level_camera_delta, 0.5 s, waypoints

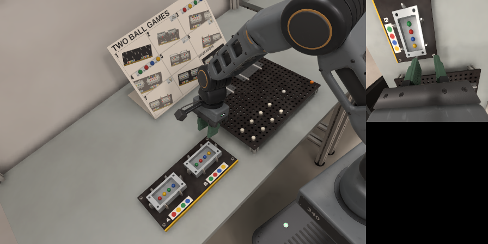R -57 695 501, -22 96 -19, -67 0 75, 31. Base. Camera 751, -15 78 60, 98 19 0

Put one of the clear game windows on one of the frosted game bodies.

R543505668522500476542 B500500500
